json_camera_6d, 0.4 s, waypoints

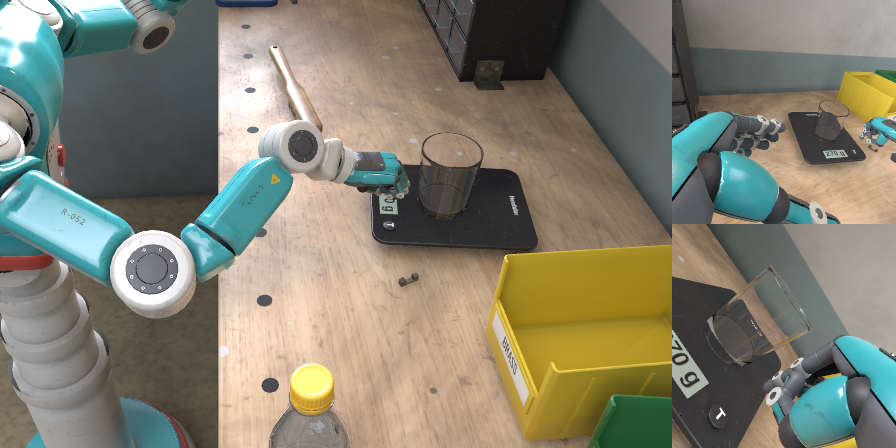R 71 -36 849, 36 62 69, 90 -41 -10, 0, tips 15 30 55, 11 33 83, 4 29 49, -6 27 44, -15 26 40. L -96 -319 928, 15 95 -29, -98 10 -17, 63, tips 10 8 81, 14 -69 82, 3 -70 83, -8 -70 80, -19 -69 68. Camera 612, 5 -74 -67
{"right": {"position": [0.071, -0.036, 0.849], "rotation": [-0.221, -0.665, 0.714, 0.905, -0.413, -0.104], "gripper": 0.000, "thumb": [0.015, 0.030, 0.055], "index": [0.011, 0.033, 0.083], "middle": [0.004, 0.029, 0.049], "ring": [-0.006, 0.027, 0.044], "little": [-0.015, 0.026, 0.040]}, "left": {"position": [-0.096, -0.319, 0.928], "rotation": [0.128, -0.310, -0.942, -0.981, 0.100, -0.166], "gripper": 0.063, "thumb": [0.010, 0.008, 0.081], "index": [0.014, -0.069, 0.082], "middle": [0.003, -0.070, 0.083], "ring": [-0.008, -0.070, 0.080], "little": [-0.019, -0.069, 0.068]}}

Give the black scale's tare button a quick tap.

{"right": {"position": [0.069, 0.001, 0.883], "rotation": [-0.221, -0.665, 0.714, 0.905, -0.413, -0.104], "gripper": 0.000, "thumb": [0.014, 0.029, 0.054], "index": [0.011, 0.031, 0.082], "middle": [0.004, 0.029, 0.049], "ring": [-0.006, 0.027, 0.044], "little": [-0.015, 0.026, 0.040]}, "left": {"position": [-0.096, -0.319, 0.928], "rotation": [0.127, -0.310, -0.942, -0.981, 0.101, -0.165], "gripper": 0.063, "thumb": [0.010, 0.008, 0.081], "index": [0.014, -0.069, 0.082], "middle": [0.003, -0.070, 0.083], "ring": [-0.008, -0.070, 0.080], "little": [-0.019, -0.069, 0.068]}}
